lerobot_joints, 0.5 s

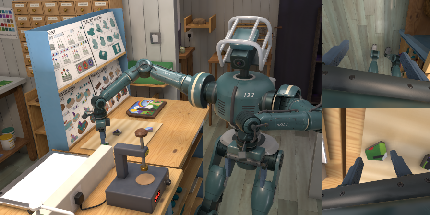R joints -28 114 -8 73 125 -64 27, 373 -627 58, -1 0 -100, -75 -66 0, 59. L joints 108 36 -95 77 103 -98 41, 537 215 211, 0 0 -100, 0 -100 0, 110. Torso joints 377. Base. Camera 1457 554 886, -74 -54 -39, -57 82 -5
{"right_j1.pos": -28.4, "right_j2.pos": 114.0, "right_j3.pos": -8.1, "right_j4.pos": 72.8, "right_j5.pos": 125.2, "right_j6.pos": -63.6, "right_j7.pos": 27.4, "right_grip.pos": 54, "left_j1.pos": 107.9, "left_j2.pos": 35.9, "left_j3.pos": -95.4, "left_j4.pos": 76.6, "left_j5.pos": 102.9, "left_j6.pos": -98.3, "left_j7.pos": 41.0, "left_grip.pos": 100, "t1.pos": 377.0, "forward.pos": 0.0, "left.pos": 0.0, "turn_left.pos": 0.0}

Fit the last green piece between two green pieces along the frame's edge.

{"right_j1.pos": -31.5, "right_j2.pos": 113.0, "right_j3.pos": -6.4, "right_j4.pos": 72.7, "right_j5.pos": 124.6, "right_j6.pos": -61.5, "right_j7.pos": 27.6, "right_grip.pos": 54, "left_j1.pos": 107.9, "left_j2.pos": 35.9, "left_j3.pos": -95.4, "left_j4.pos": 76.6, "left_j5.pos": 102.9, "left_j6.pos": -98.3, "left_j7.pos": 41.0, "left_grip.pos": 100, "t1.pos": 377.0, "forward.pos": -0.1, "left.pos": 0.0, "turn_left.pos": 0.0}
